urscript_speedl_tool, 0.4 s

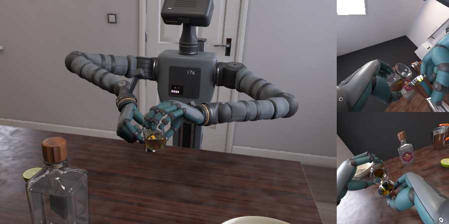R -43 390 821, 72 54 -43, -51 0 -86, 11, tips 15 28 124, 15 62 126, 7 45 63, -10 43 56, -22 42 51. L -28 332 749, -68 53 -51, 46 85 27, 49, tips 16 -13 124, 21 -76 125, 4 -77 125, -13 -75 122, -28 -72 109. Camera 486, 1 35 94, 100 -3 0

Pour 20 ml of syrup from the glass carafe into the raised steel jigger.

speedl(in_tool([0.000, 0.000, 0.000, 0.00, 0.00, 0.00]), a=5) # right
rq_move(255) # right
set_thumb([0.000, 0.000, 0.000]) # right
set_index([0.000, 0.000, 0.000]) # right
set_middle([0.000, 0.000, 0.000]) # right
set_ring([0.000, 0.000, 0.000]) # right
set_little([0.000, 0.000, 0.000]) # right
speedl(in_tool([-0.001, 0.023, 0.012, -0.18, 0.21, -0.31]), a=5) # left
rq_move(166) # left
set_thumb([0.000, 0.000, 0.000]) # left
set_index([0.000, 0.000, 0.000]) # left
set_middle([0.000, 0.000, 0.000]) # left
set_ring([0.000, 0.000, 0.000]) # left
set_little([0.000, 0.000, 0.000]) # left
